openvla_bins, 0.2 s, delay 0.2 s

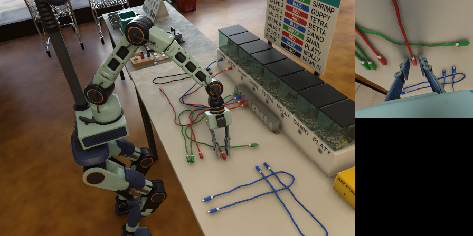R 192 141 1229, 18 93 33, 97 -22 11, 30. Base. Camera 929, -10 -77 -63

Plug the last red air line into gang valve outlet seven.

128 128 128 128 128 128 36 128 128 128
